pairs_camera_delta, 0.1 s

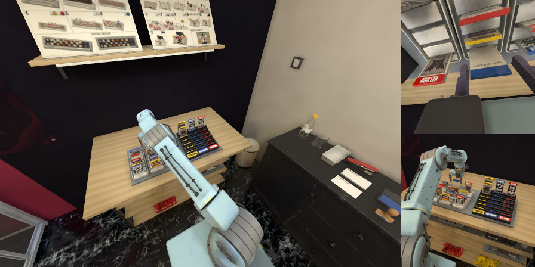R -323 49 918, -1 74 68, -89 31 -35, 72. Base. Camera 740, 0 -76 -65

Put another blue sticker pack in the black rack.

position x=-1 y=+1 z=-1 grip=-16 | base forward=+0 left=+0 turn_left=+0.0
